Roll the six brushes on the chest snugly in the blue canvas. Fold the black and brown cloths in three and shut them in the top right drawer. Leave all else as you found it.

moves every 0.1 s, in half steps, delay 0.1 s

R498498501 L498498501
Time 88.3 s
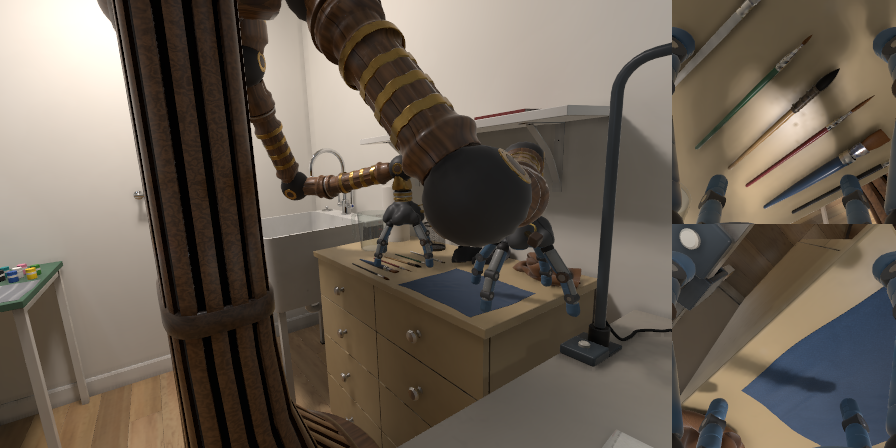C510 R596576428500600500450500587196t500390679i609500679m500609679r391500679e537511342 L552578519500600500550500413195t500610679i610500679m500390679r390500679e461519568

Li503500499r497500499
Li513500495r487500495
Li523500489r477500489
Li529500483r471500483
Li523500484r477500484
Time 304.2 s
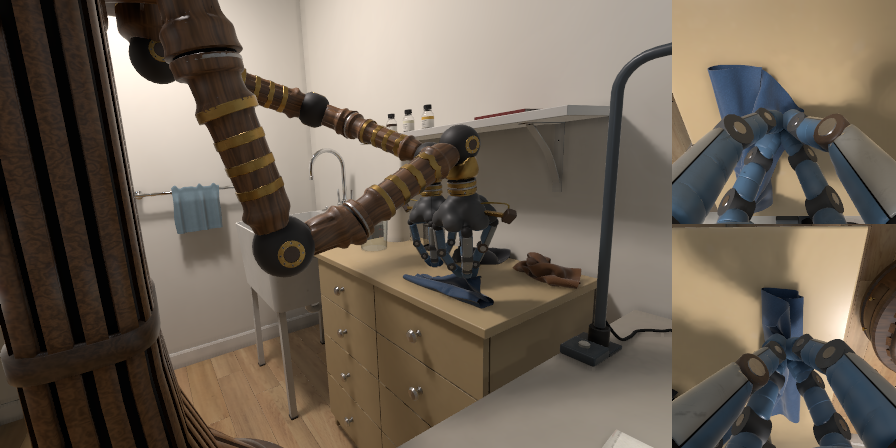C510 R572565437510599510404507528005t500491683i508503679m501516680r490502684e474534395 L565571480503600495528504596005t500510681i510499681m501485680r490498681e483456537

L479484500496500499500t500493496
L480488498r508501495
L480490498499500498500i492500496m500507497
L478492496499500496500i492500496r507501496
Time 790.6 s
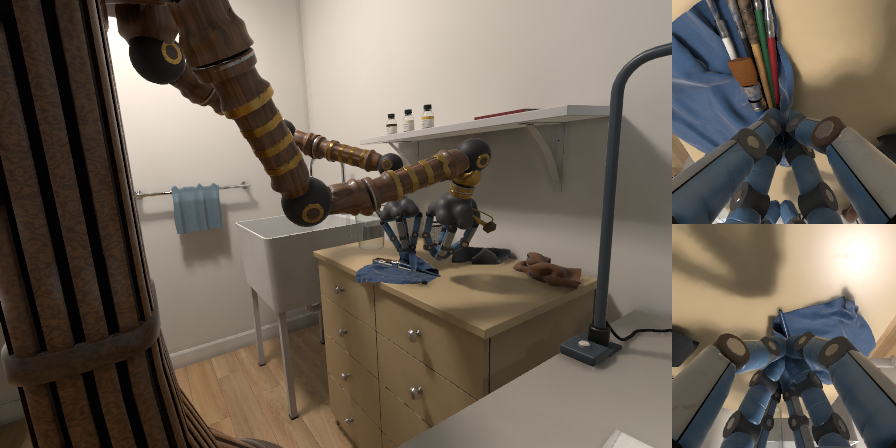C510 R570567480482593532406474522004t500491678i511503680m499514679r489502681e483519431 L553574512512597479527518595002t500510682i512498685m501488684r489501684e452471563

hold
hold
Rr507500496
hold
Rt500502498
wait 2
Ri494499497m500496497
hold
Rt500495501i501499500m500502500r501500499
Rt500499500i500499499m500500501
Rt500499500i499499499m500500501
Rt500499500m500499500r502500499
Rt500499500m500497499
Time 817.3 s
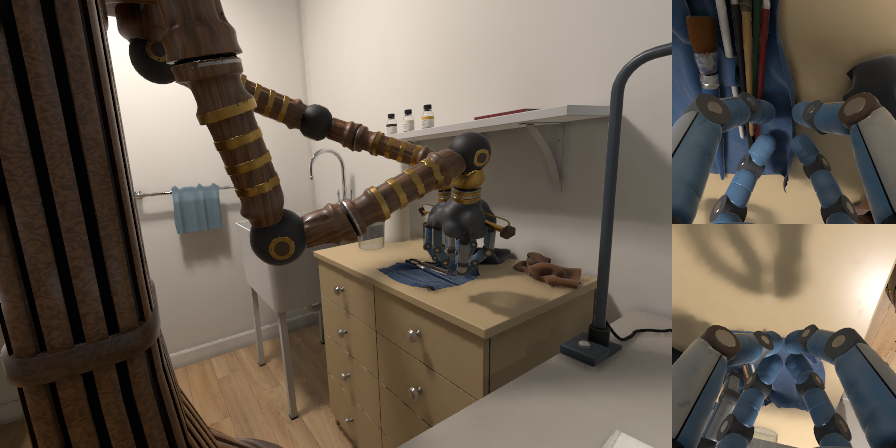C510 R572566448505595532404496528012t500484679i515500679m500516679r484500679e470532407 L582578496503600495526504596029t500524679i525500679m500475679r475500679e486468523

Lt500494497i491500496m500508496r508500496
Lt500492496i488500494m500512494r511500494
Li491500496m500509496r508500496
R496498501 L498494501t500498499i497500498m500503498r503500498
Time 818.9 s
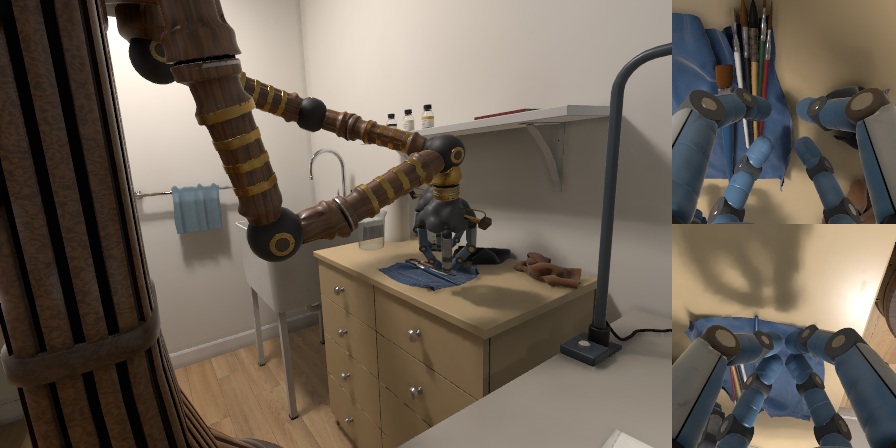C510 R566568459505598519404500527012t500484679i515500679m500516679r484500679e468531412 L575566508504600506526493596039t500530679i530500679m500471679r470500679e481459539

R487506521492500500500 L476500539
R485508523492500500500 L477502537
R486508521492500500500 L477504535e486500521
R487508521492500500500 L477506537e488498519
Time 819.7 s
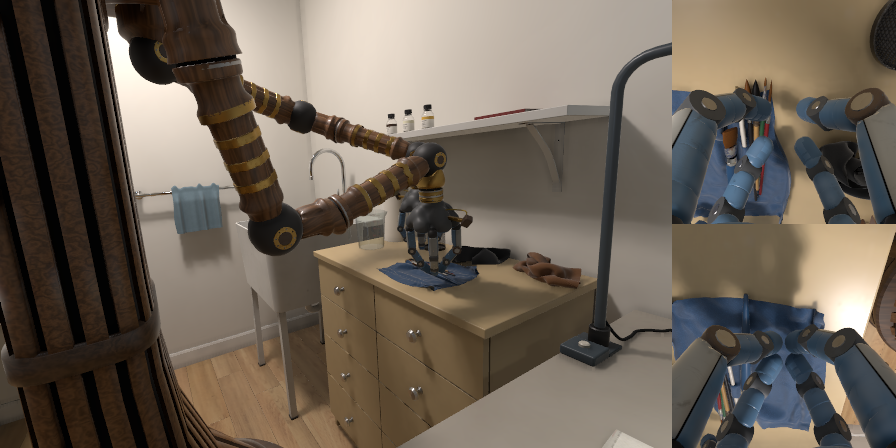C510 R561573467505600506404503527012t500484679i515500679m500516679r484500679e467530417 L566570525504600507526492596039t500530679i530500679m500471679r470500679e472460551

R492508512494498500500 L484514525
R493508510 L488510519
R495506509498500499500 L491508516
R496504505 L493506510
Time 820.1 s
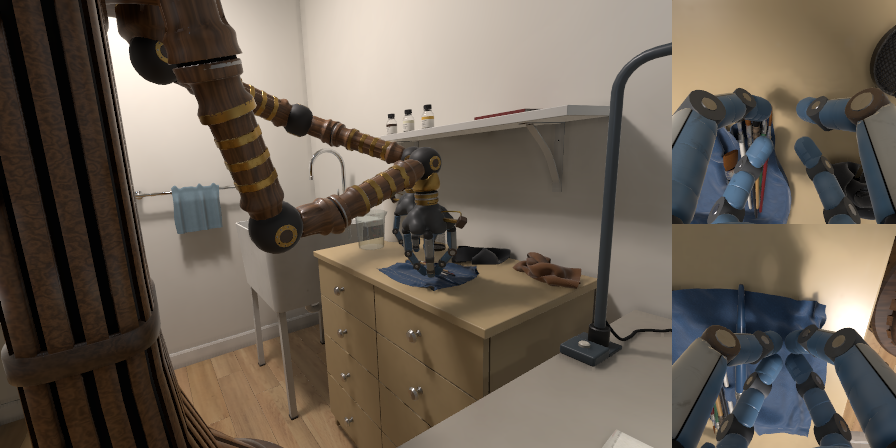C510 R559575470505600503403504526012t500484679i515500679m500516679r484500679e467529418 L564573530503600507526492596039t500530679i530500679m500471679r470500679e469462553

hold
hold
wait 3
L501498498
hold
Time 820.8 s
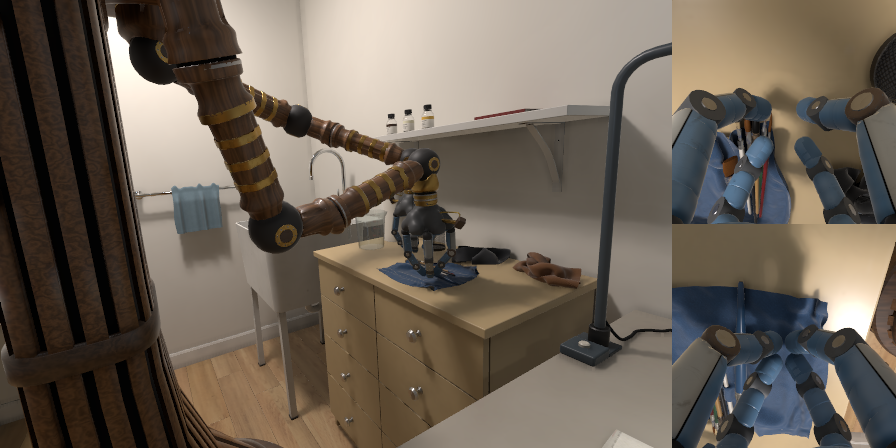C510 R559575470505600503403504526012t500484679i515500679m500516679r484500679e467529418 L563573531503600507526492596039t500530679i530500679m500471679r470500679e469462553

L499498496
hold
hold
R499500498e500494513 L497500503
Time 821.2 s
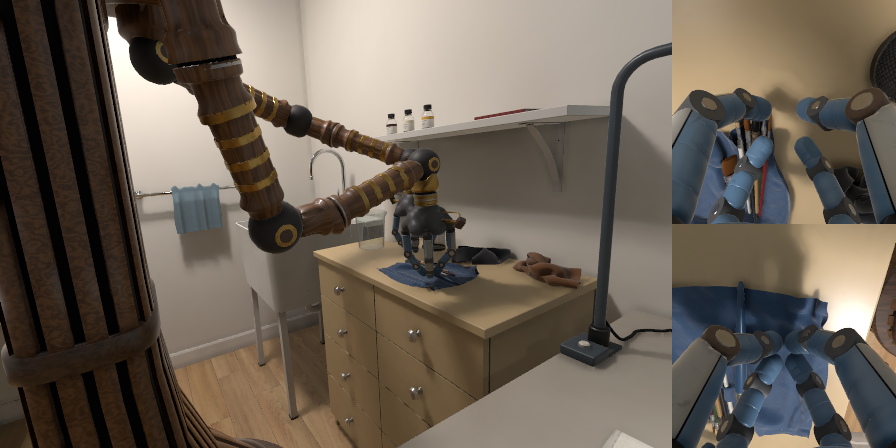C510 R559575470505600503403504526012t500484679i515500679m500516679r484500679e467529418 L564573530503600507526492596039t500530679i530500679m500471679r470500679e469462553

R499504498498500501500 L496502505
R498508499 L495506509
R499510498 L495508509
R499510498499500502500 L497510510
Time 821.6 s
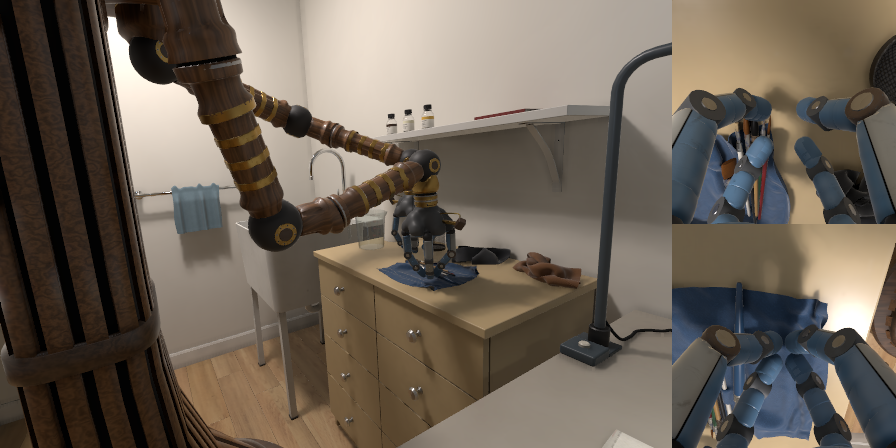C510 R559577470504600502403503526012t500484679i515500679m500516679r484500679e467529419 L563575532503600507526492596039t500530679i530500679m500471679r470500679e468463553

R499510498499500504500 L498512508
R498510499 L497512503
R498510499499500502500 L498512499
R499510498499500502500 L498512499e510504488
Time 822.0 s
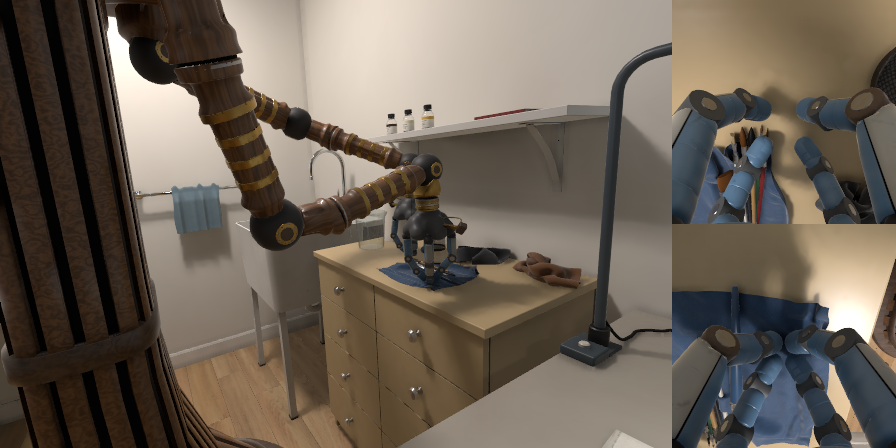C510 R559580470501600501403501526012t500484679i515500679m500516679r484500679e468528420 L563578534503600507526492596039t500530679i530500679m500471679r470500679e468465553

R501508498499500502500 L498512499
R500506500 L498508499
R500504500499500502500 L499506498
R499502498 L499504498
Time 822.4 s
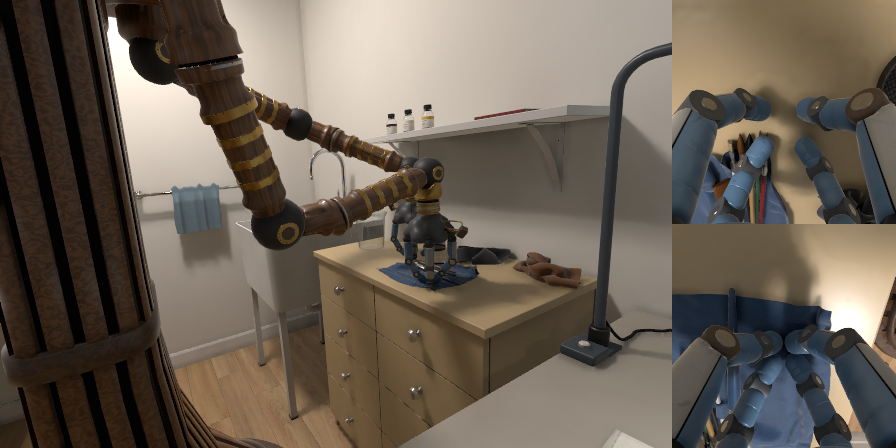C510 R559581470500600501403500526012t500484679i515500679m500515679r484500679e469528421 L563580534503600507526492596038t500530679i530500679m500472678r470500679e469465552

Lm500498501
Lm500497501
Ri501501500m500501500 Lm500496502
Lm500495502
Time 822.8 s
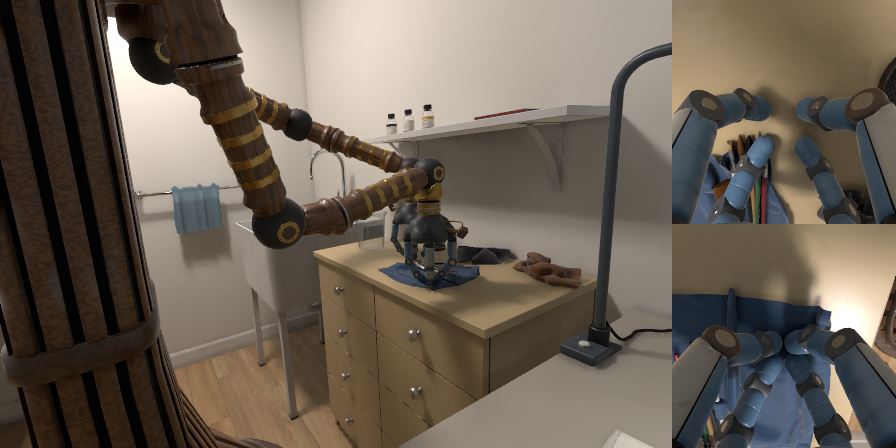C510 R559581470500600500403500526012t500484679i515500679m500515679r484500679e469528421 L563580534503600507526492596037t500530679i530500679m500473678r470500679e469465552

hold
Lm500494502
Ri501500500 Lm500494503
Lm500493503
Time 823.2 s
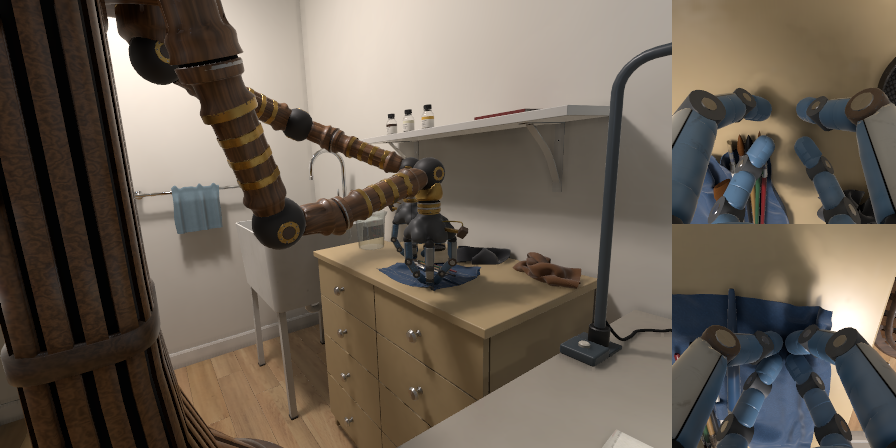C510 R559581470500600500403500526012t500484678i515500679m500516679r485500679e469528421 L563580534503600507526492596038t500530679i530500679m500473678r470500679e469465552

R500502494
R500502487t500500501 Lm500493503
R499502481 Lm500492503
R500502479
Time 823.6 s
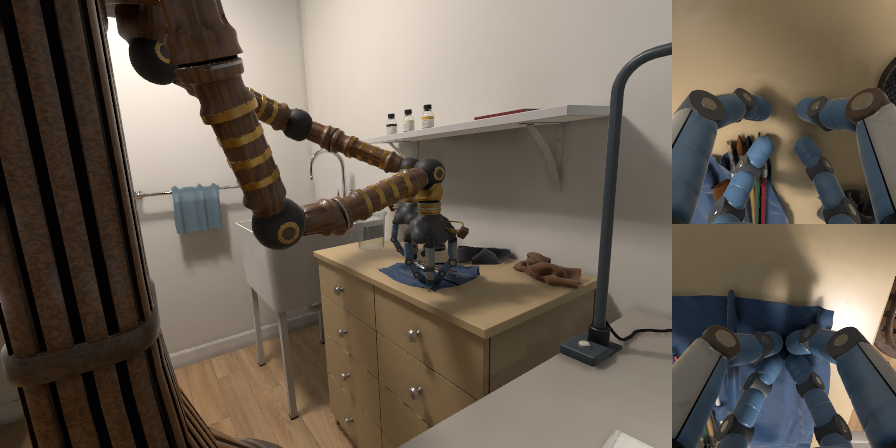C510 R559581469500600500403500526010t500486679i516500678m500516679r485500679e468528420 L563580534503600507526492596038t500530679i530500679m500472678r470500679e469465552

R500502477
R501502475t500498501m500501500 Lm500492503
R501502475
R500502479t500497501 L497502497
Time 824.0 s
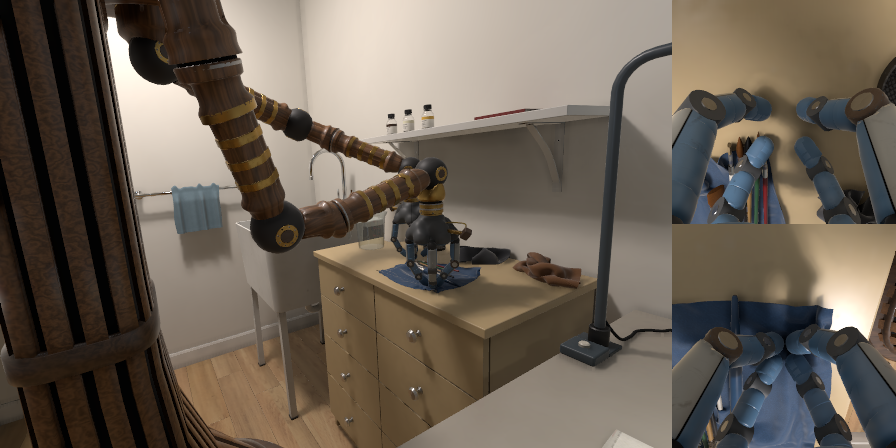C510 R560581464500600500403500526011t500486679i516500678m500516679r485500679e468529417 L563580534503600507526493596039t500530679i530500679m500471678r470500679e469465552

R499502483 Lm500492503
R500502485t500497501 Lm500498501
Rt500497501m500499500 Lm500499501
hold
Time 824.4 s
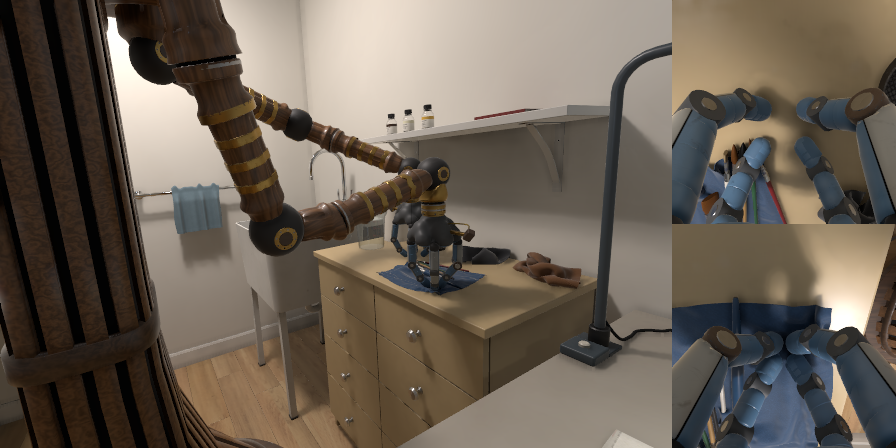C510 R560581462500600501403500526012t500485679i516500678m500516679r485500679e468530416 L563581534503600507526492596043t500530679i530500679m500467680r470500679e469465552

Lm500500501
Lm499500500
Lm499501500
hold
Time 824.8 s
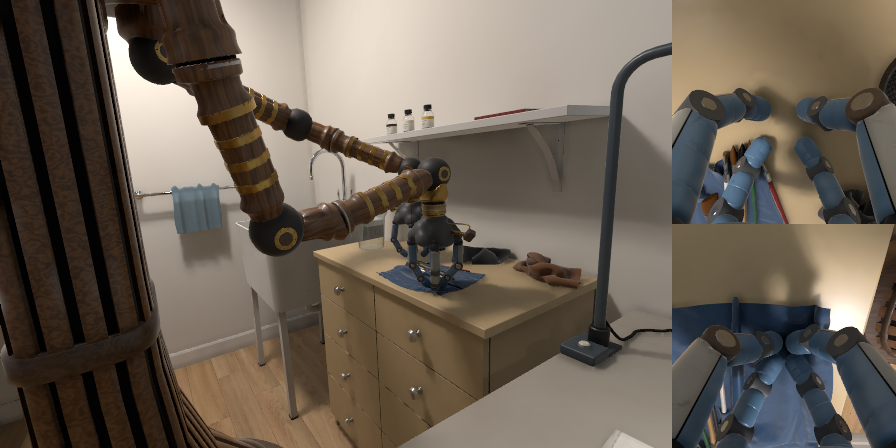C510 R560581462500600500403500526012t500484679i516500678m500515679r485500679e468530416 L563580534503600507526493596042t500530679i530500679m500468680r470500679e469465552

hold
Lm500501499
Rt500498502r499499501 Lm500501499
Lm500501499
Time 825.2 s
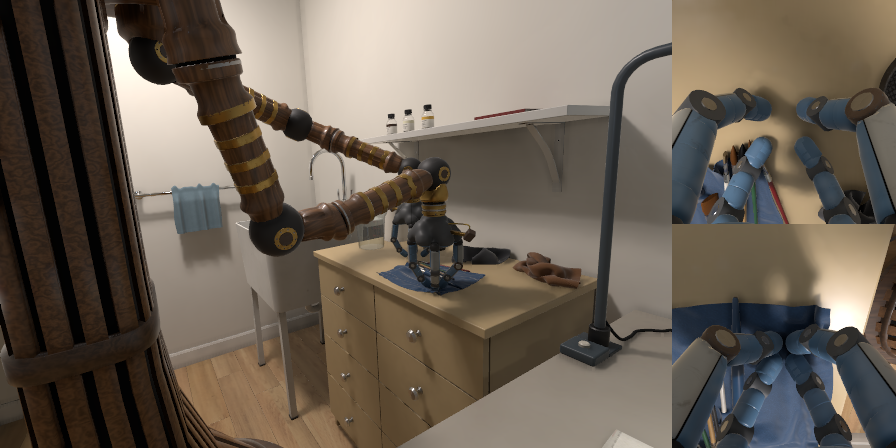C510 R560581462500600500403500526012t500484679i516500678m500515679r485500679e468530416 L563581534503600507526492596041t500530679i530500679m500469679r470500679e469466552

Lm500501500
hold
Rt500497501
Rr499500500
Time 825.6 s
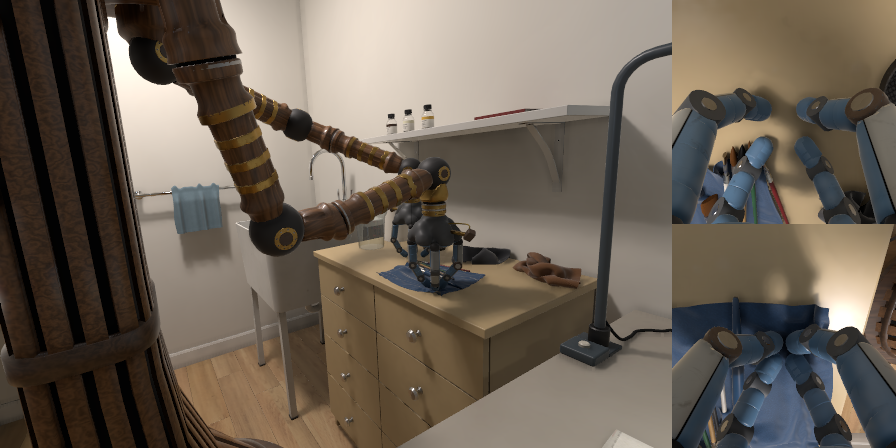C510 R560581462500600500403500526011t500485679i516500679m500515679r484500679e468530416 L563581534503600507526492596040t500530679i530500679m500470679r470500679e469466552

hold
hold
L498494499
L498488499
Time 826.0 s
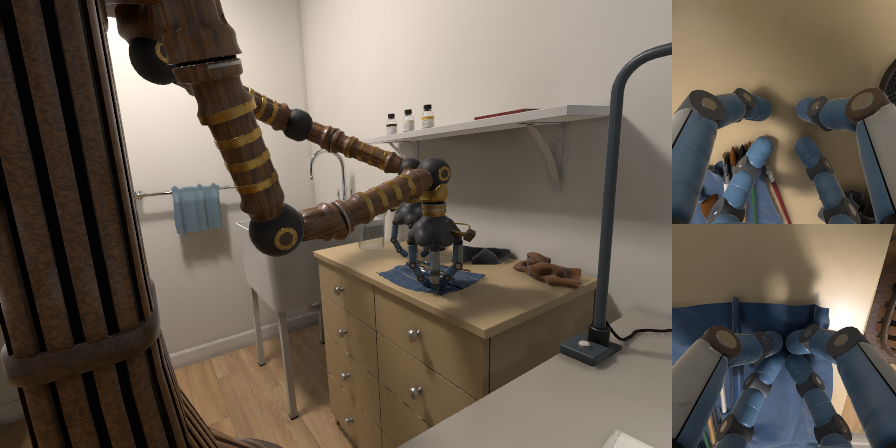C510 R560581462500600500403500526012t500484679i516500679m500515679r484500679e468530416 L563581534503600507526492596040t500530679i530500679m500470679r470500679e468465552

L499484498
L497482497
L493484494
L492488491
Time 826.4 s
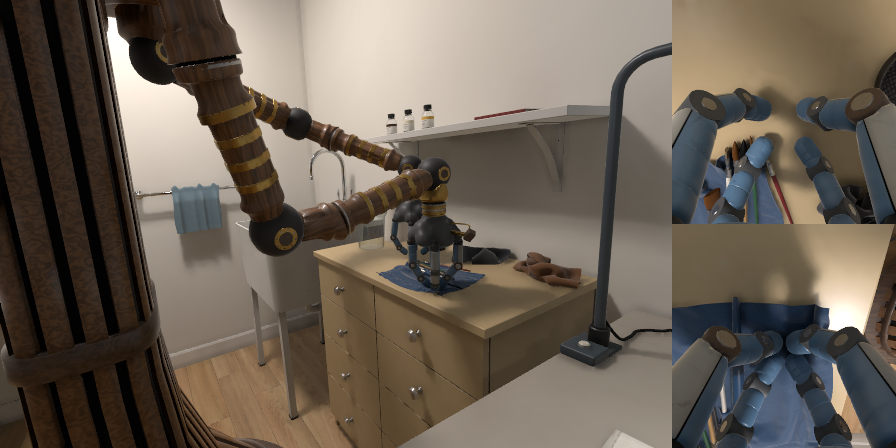C510 R560581462500600500403500526012t500484679i516500679m500515679r484500679e468530416 L562577534504600507526492596040t500530679i530500679m500470679r470500679e468464554

Rt500497501 L490492485
L487494480
L486494477
L487496480
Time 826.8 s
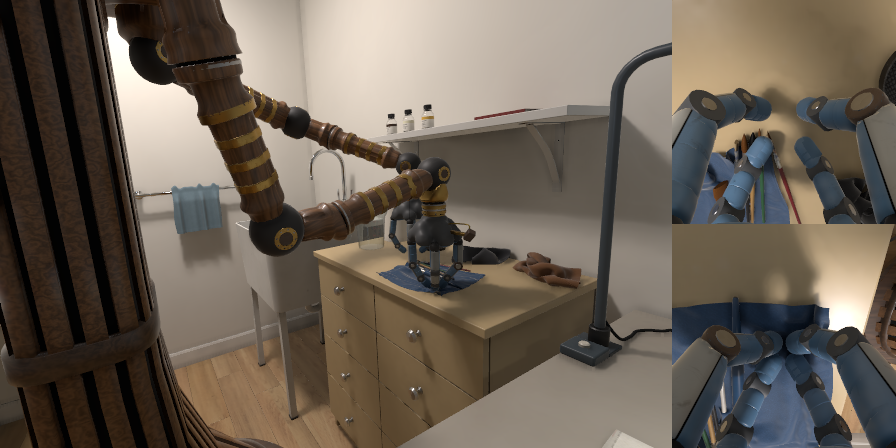C510 R560581462500600500403500526012t500484679i516500679m500515679r484500679e468530416 L560576530504600507526492596040t500530679i530500679m500470679r470500679e467463555

Rr500501500 L489502482
L489508486
L493512490
L497512495
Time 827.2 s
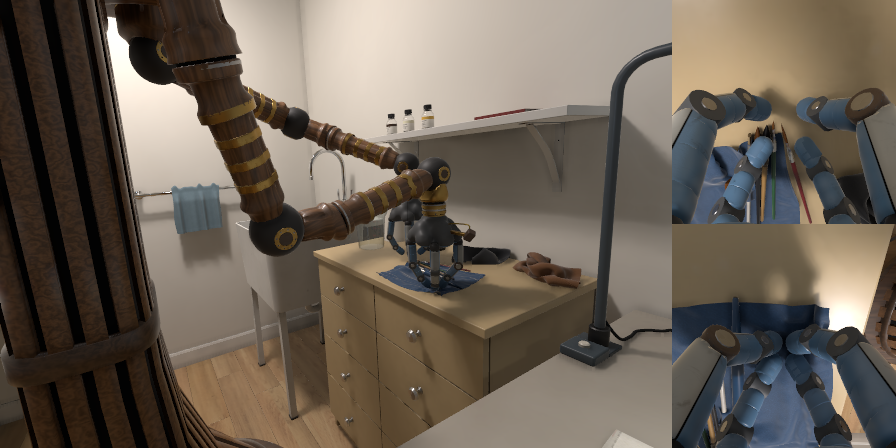C510 R560581462500600500403500526012t500484679i516500679m500515679r484500679e468530416 L558577527504600507526492596040t500530679i530500679m500470679r470500679e466464555

L499510498
L499508498
Lm500498501
hold
